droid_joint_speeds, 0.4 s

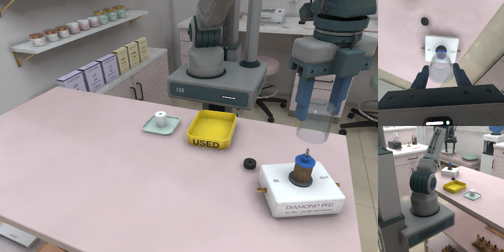R joints -31 48 17 48 -13 85 6, 581 402 215, 0 0 -100, -60 80 0, 53. Torso joints 515. Base. Camera 1031 366 445, -76 -36 -54, -40 92 -4

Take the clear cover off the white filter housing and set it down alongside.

[0.08, -0.40, 0.03, 0.86, 0.06, -0.45, 0.10, 0.61, 0.000, 0.000, 0.000, 0.000]
